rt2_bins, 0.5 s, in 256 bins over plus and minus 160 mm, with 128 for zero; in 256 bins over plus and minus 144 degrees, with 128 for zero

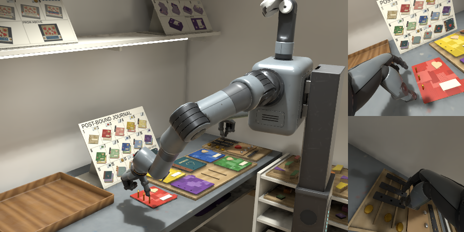R 451 -594 72, 0 -5 -100, -36 -93 4, 4, tips 17 32 123, 25 61 125, 6 44 75, -13 40 67. L 512 230 72, -9 -32 -94, -98 20 2, 48, tips 17 -2 123, 27 -90 125, 6 -44 75, -13 -40 67. Base. Camera -268 1542 806, 42 -87 -27, -90 -44 3

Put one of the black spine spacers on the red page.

0 128 137 106 128 128 128 244 128 128 128 128 128 128 128 128 128 128 128 128 128 128 128 128 128 128 126 128 128 128 128 128 128 128 128 128 128 128 128 128 128 128
